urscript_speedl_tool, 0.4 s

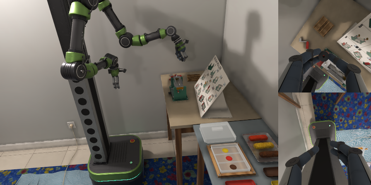R -246 698 1348, -1 100 -4, -2 -4 -100, 28, tips 0 -24 146, 12 22 147, -12 22 147. L 265 613 1511, 18 95 24, 52 12 -85, 17, tips 0 17 145, 12 -17 146, -12 -17 146. Base. Camera 1659, -6 50 86, 99 12 0

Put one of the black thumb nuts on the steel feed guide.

speedl(in_tool([0.002, 0.000, -0.004, 0.00, 0.00, 0.00]), a=5) # right
rq_move(197) # right
set_thumb([0.000, 0.000, 0.000]) # right
set_index([0.000, 0.000, 0.000]) # right
set_middle([0.000, 0.000, 0.000]) # right
speedl(in_tool([-0.096, 0.012, 0.066, 0.04, 0.04, -0.56]), a=5) # left
rq_move(252) # left
set_thumb([0.000, 0.000, 0.000]) # left
set_index([0.000, 0.000, 0.000]) # left
set_middle([0.000, 0.000, 0.000]) # left
set_base([0.000, 0.000, 0.000])
